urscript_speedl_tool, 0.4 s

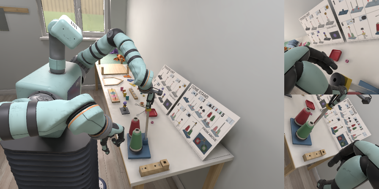R -59 390 386, 0 100 0, 67 0 74, 18, tips 13 18 104, 13 61 105, 5 37 62. L 70 422 719, 1 100 0, -33 0 -95, 34, tips 13 -16 104, 20 -62 105, 6 -62 105. Base. Camera 701, 4 46 89, 100 -8 0

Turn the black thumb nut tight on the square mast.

speedl(in_tool([0.000, 0.000, 0.000, 0.00, 0.00, 0.00]), a=5) # right
rq_move(197) # right
set_thumb([0.000, 0.000, 0.000]) # right
set_index([0.000, 0.000, 0.000]) # right
set_middle([0.000, 0.000, 0.000]) # right
speedl(in_tool([-0.006, 0.004, -0.002, 0.00, 0.00, 0.01]), a=5) # left
rq_move(180) # left
set_thumb([-0.001, -0.012, 0.000]) # left
set_index([0.000, 0.015, 0.000]) # left
set_middle([0.000, 0.010, 0.000]) # left
set_base([0.000, 0.000, 0.000])
